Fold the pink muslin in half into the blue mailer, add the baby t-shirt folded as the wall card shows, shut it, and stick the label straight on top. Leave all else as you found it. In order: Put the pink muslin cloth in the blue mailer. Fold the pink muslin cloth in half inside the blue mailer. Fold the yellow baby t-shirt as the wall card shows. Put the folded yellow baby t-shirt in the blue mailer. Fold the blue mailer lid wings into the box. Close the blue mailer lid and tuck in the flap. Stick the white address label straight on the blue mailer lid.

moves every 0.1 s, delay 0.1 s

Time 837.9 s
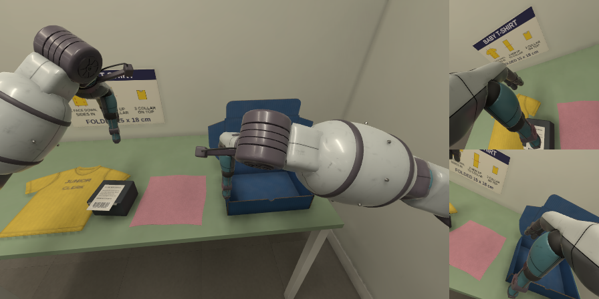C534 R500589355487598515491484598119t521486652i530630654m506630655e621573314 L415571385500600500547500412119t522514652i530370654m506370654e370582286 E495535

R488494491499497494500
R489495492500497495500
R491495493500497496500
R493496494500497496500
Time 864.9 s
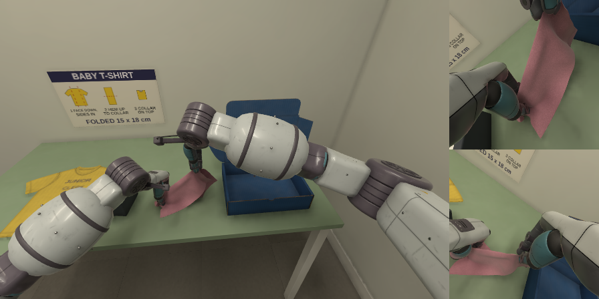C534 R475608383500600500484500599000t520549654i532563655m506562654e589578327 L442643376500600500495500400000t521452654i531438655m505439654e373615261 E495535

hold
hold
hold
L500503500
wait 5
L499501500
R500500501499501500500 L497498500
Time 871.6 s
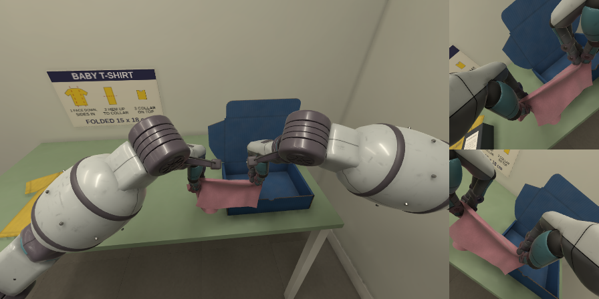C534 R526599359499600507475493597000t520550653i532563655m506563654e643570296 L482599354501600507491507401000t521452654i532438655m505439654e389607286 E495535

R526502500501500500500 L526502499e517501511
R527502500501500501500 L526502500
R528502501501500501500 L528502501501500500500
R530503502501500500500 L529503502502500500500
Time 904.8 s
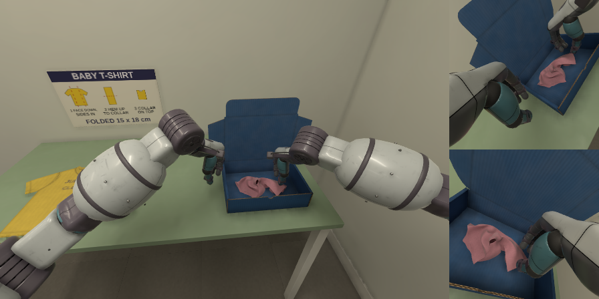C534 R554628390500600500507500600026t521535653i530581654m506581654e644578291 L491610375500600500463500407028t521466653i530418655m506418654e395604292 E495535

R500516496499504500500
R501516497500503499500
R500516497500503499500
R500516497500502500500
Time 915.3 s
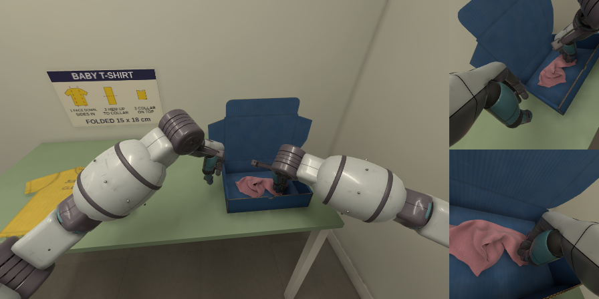C534 R554641390500600500540500592000t518555653i530562655m505563655e636587295 L491610375500600500463500407028t521466653i530418655m506418654e395604292 E495535

R500502500
hold
R500501500
hold
hold
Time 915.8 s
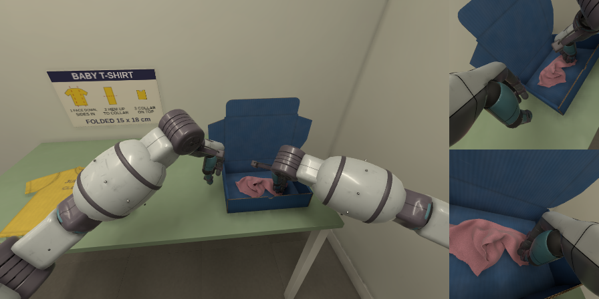C534 R554642390500600500540500592000t518555653i530562655m505563655e636588295 L491610375500600500463500407028t521466653i530418655m506418654e395604292 E495535

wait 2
R501500500500499500500
R502501499500498500500
R503501499500496500500
R504502498500494500500
R505502498500493500500
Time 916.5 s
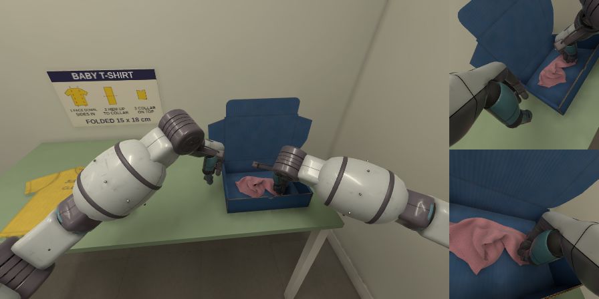C534 R554642390500600500537500593000t518555653i530562655m505563655e637587294 L491610375500600500463500407028t521466653i530418655m506418654e395604292 E495535

R506501497500493500500
R507501497500492500500
R506501498500492500500
R507502498500492500500
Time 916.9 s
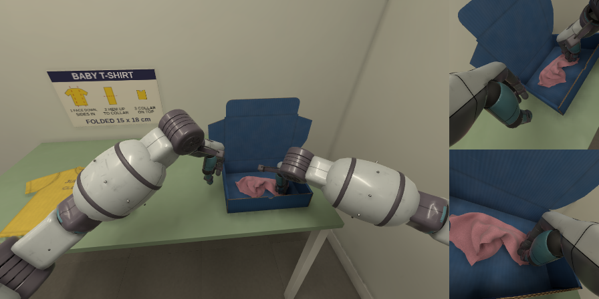C534 R557642389500600500526500597000t518555653i530562655m505562655e642585290 L491610375500600500463500407028t521466653i530418655m506418654e395604292 E495535

R506502498500492500500
R506501498500492500500
R506501499500492500500
R506502499500492501500
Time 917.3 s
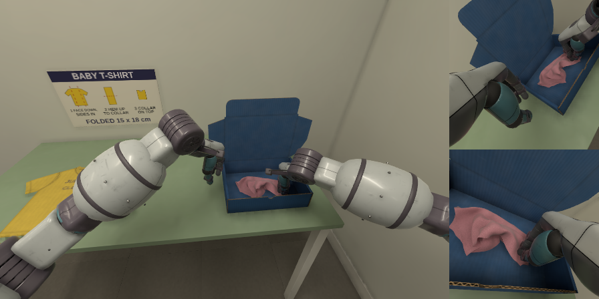C534 R559642388501600500515500599000t518555653i530562655m505562655e645583287 L491610375500600500463500407028t521466653i530418655m506418654e395604292 E495535

R506501499500492501500
R507501499500492500500
R506502500500492500500
R506502500500492500500
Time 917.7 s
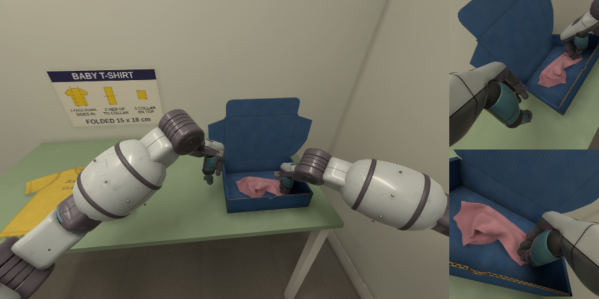C534 R561642388501600500503500600000t518555653i530562655m505562655e648581285 L491610375500600500463500407028t521466653i530418655m506418654e395604292 E495535

R506501500500492500500
R507501500500492500500
R506502500500492501500
R506501500500492501500
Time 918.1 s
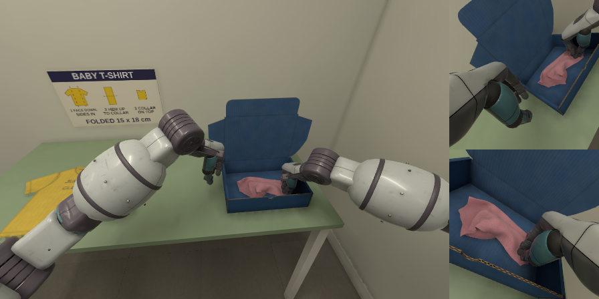C534 R564642388501600501491500600000t518555653i530562655m505562655e651579282 L491610375500600500463500407028t521466653i530418655m506418654e395604292 E495535

R506501500500492500500
R506502500500492500500
R505501500499492500500
R505501501499492500500
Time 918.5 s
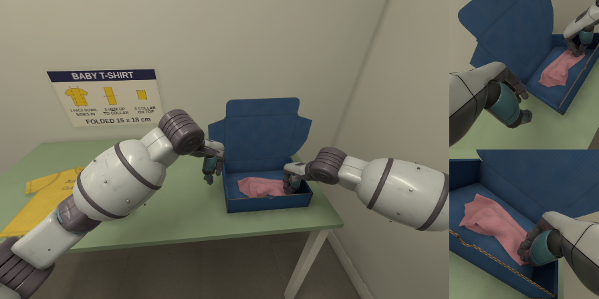C534 R566642388501600501479499598000t518555653i530562655m505562655e653577280 L491610375500600500463500407028t521466653i530418655m506418654e395604292 E495535

R505501501500493500500
R504501501500494501500
R503501500500496501500
R502501500
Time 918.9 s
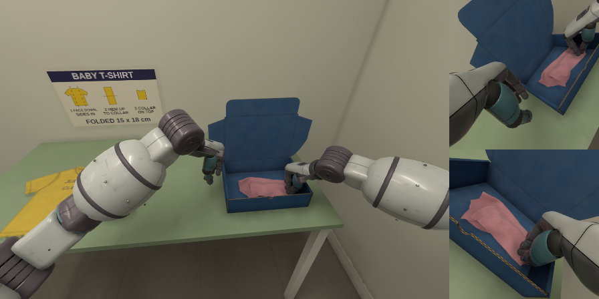C534 R567642388501600500471500596000t518555653i530562655m505562655e654575279 L491610375500600500463500407028t521466653i530418655m506418654e395604292 E495535

R501501500500499500500
hold
hold
hold
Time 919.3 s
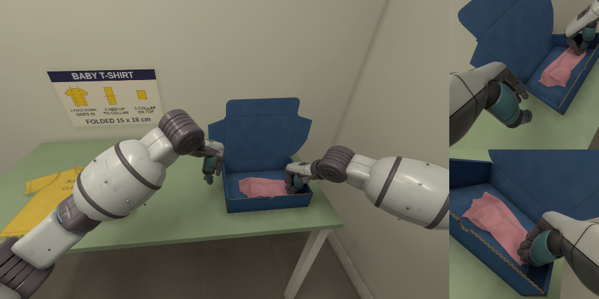C534 R568642388500600500468500595000t518555653i530562655m505562655e654575279 L491610375500600500463500407028t521466653i530418655m506418654e395604292 E495535

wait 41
L504501500t500497500i500503500m500502500
L509502501500499500500t500495500i500506500m500505500
L514503501t500495500
L517504501500498500500t500495500i500506500m500505500
L521506501500497500500t500496500i500506500m500505500
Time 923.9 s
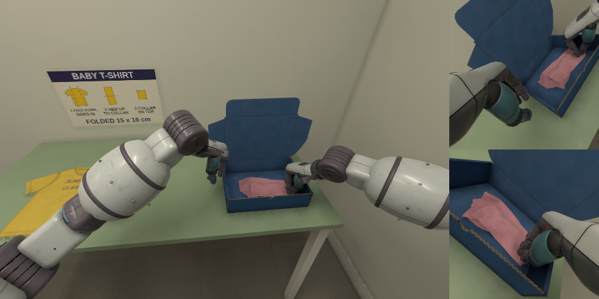C534 R568642388500600500468500595000t518555653i530562655m505562655e654575279 L494611375500600500464500407019t521462653i530423655m506422655e397604294 E495535

L522507501501497500500t500496500i500506500m500505500
L521509502501498500500t500495500i500506500m500505500
L520510502500497500500t500495500i500506500m500505500
R500501501 L520510502500497500500t500495500i500506500m500505500
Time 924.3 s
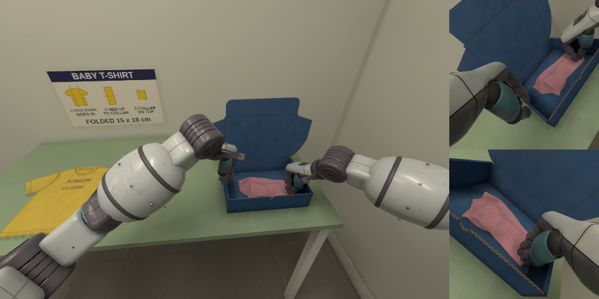C534 R568642388500600500468500595000t518555653i530562655m505562655e654575279 L503613376500600500468500405008t522457653i530430655m506428655e404607296 E495535

L520510502500497500500t500495500m500505500
L518511502501497500500t500495500m500504500
L517512501501497500500t500497499i500503499m500501499
L517513502501497500500t501488496i500509496m500504498e513504502
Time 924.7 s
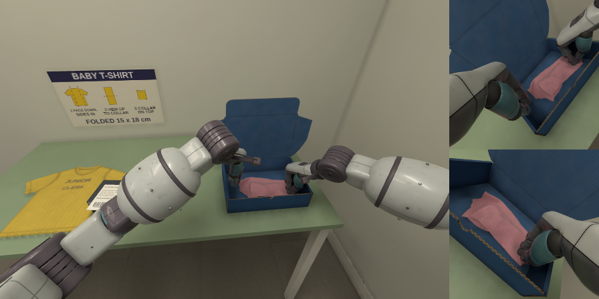C534 R568642388500600500468500595000t518555653i530562655m505562655e654575279 L511618377500600500473500404000t522451654i530435655m506435655e413610298 E495535

L517514503500496500500t501486495i500510496m500505498e514504502
L516517504500495500500t501492498i500505498m500502500e515506501
L516518503500495500500t500498500i500502499m500499501
L514519503500496500500t500499499
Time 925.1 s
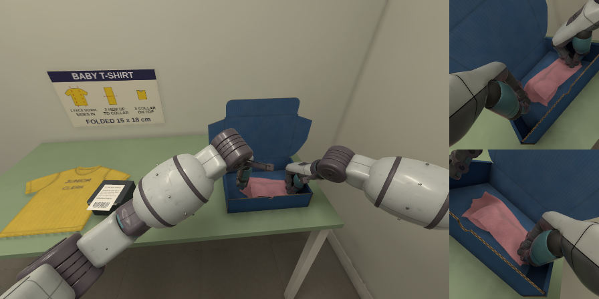C534 R568643388500600500468500595000t518555653i530562655m505562654e654575279 L518625378500600500478500402000t521449653i530436655m506437654e419612299 E495535

L512519503501496500500t500499499i500502499
L509521502501497500500t500498499
L506521502500498500500
L504519502
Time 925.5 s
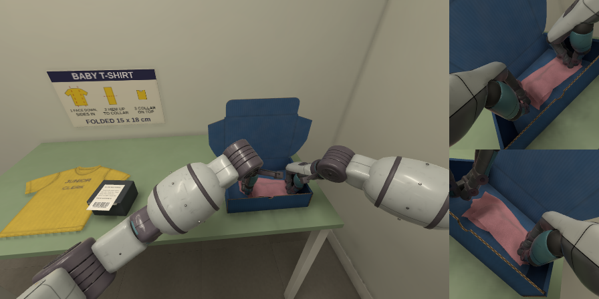C534 R568642388500600500468500595000t518555653i530562655m505562655e654575279 L523633379500600500483500401000t521450653i531435655m506436654e424615297 E495535

L503518501500499500500
L501515500
L500511500e497502497
L500506501i499503499
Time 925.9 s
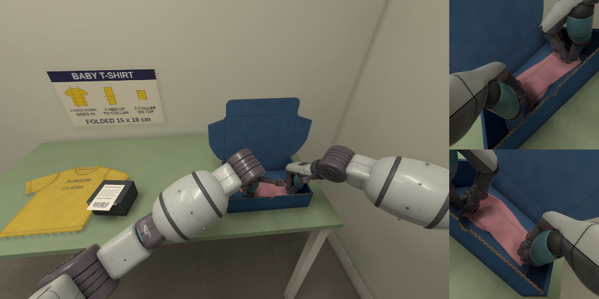C534 R568642388500600500468500595000t518555653i530562655m505562655e654575279 L524640379500600500485500401000t521450653i531435655m506436654e424618296 E495535

hold
hold
L500500500
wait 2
L500501500
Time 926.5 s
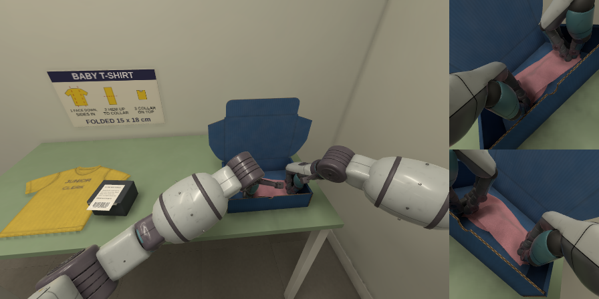C534 R568643388500600500468500595000t518555653i530562655m505562655e654575279 L524641379500600500485500401000t521450653i530435655m506436654e424618296 E495535

hold
L500502500
hold
L500502500
L500502500
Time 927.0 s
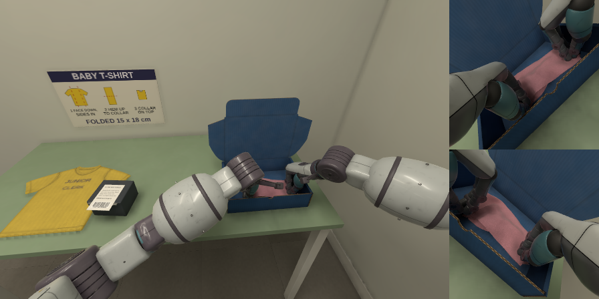C534 R568643388500600500468500595000t518555653i530562655m505562654e654575279 L524641379500600500485500401000t521450653i530435655m506436654e424618295 E495535

hold
L500502501t502490497i500511497m500502499
L500502501t503479492i499518494m500506497
L500502500t504471487i498523490m500509495
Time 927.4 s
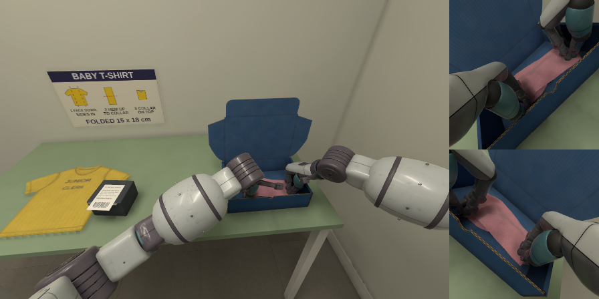C534 R568643388500600500468500595000t518555653i530562655m505562655e654575279 L524642380500600500485500401000t521449653i530437655m506437654e424618295 E495535

hold
hold
hold
Lt505473488
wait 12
L501502500
hold
hold
hold
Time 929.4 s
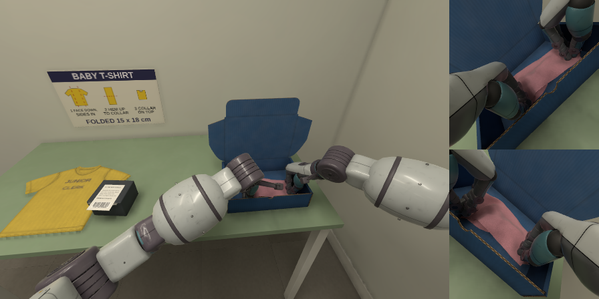C534 R568643388500600500468500595000t518555653i530562655m505562655e654575279 L524642379500600500485500401000t520448652i531439654m505440652e424618295 E495535

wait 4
L500502500
L499502501
L497502502
L495502502
L493502503500499500500
L492502503
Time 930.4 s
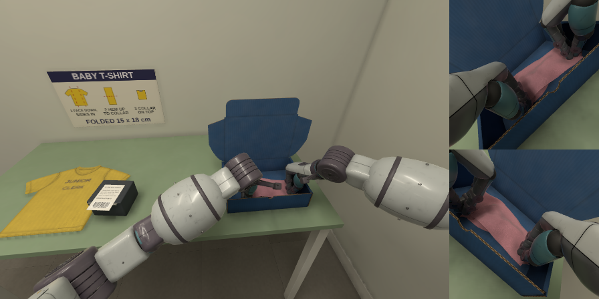C534 R568643388500600500468500595000t518555653i530562655m505562655e654575279 L522642380500600500485500401000t520448652i531439654m505440652e423618295 E495535

L492502503500499500500
L492502502500498500500
L491502502
L491502501499498500500
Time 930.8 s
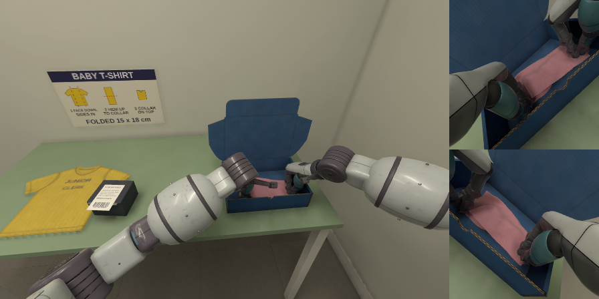C534 R568643388500600500468500595000t518555653i530562655m505562655e654575279 L520642381501600501487501401000t520448652i531439654m505440652e422618294 E495535

L491502501
L492502501500499500500
L492502501500499501500
L494502500500498501500
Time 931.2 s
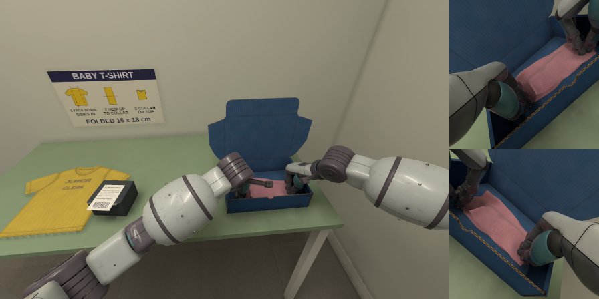C534 R568643388500600500468500595000t518555653i530562655m505562655e654575279 L516642381501600500489500401000t520448652i531439654m505440652e419619293 E495535

L496502500
hold
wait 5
L500500501
L500499501500501500500t504478491i497516493m501502498
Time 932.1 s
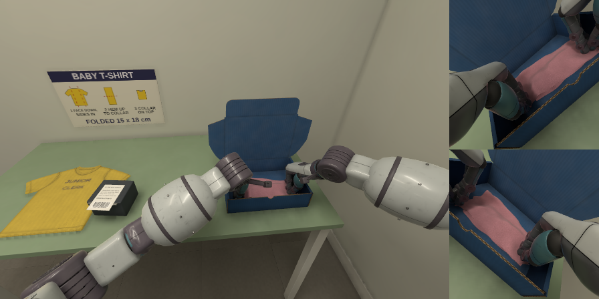C534 R568643388500600500468500595000t518555653i530562655m505562655e654575279 L515642381500600500490500401000t520448652i531439654m505440652e419619293 E495535

L500498502500502500500t503497497i499500498m500491500
L500496502500503500500t502517501i500480501m500480503
L501493502500504500500t503521502i501480500m499477503
L501492502500505500500t501520502i500483501m500484502
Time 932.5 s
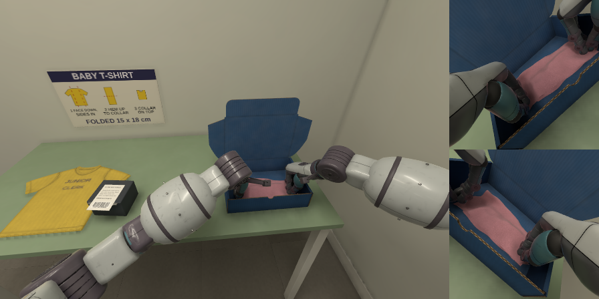C534 R568643388500600500468500595000t518555653i530562655m505562654e654575279 L515640381500600500486500401017t521460653i530424655m505422655e418618294 E495535

L501493503500505500500i500491500
L502495503500505500500
L502495503500505500500t500501500
L503496502499506500500
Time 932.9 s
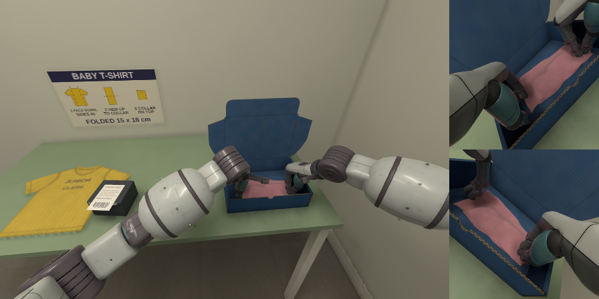C534 R568643388500600500468500595000t518555653i530562655m505562654e654575279 L516638383500600500479500402035t521470653i530415655m505415655e418616295 E495535

L502497503499506500500
L503497503500505500500
L503498503500505499500
L503498502500506500500
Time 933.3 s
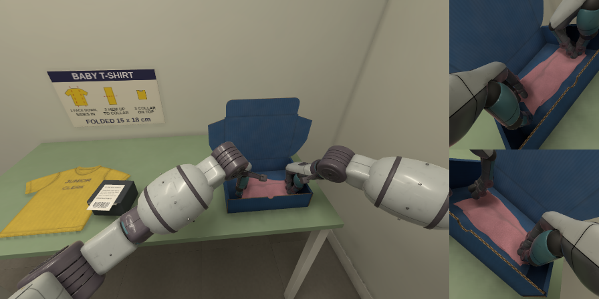C534 R568643388500600500468500595000t518555653i530562655m505562654e654575279 L517636383500600500472500404035t521470653i530415655m505415655e417614296 E495535

L502498503500505500500
L503498503500505500500
L504499503500506499500
L504500503500506500500
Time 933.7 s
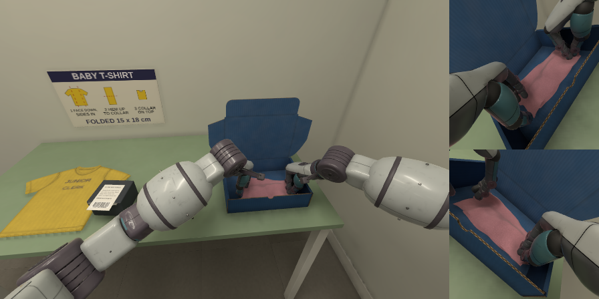C534 R568643388500600500468500595000t518555653i530562655m505562654e654575279 L518636385500600500463500407035t521470653i530415655m505415655e417613297 E495535

L503501503500505500500
L504505503500504500500
L503509503500504500500
L503510502500503500500
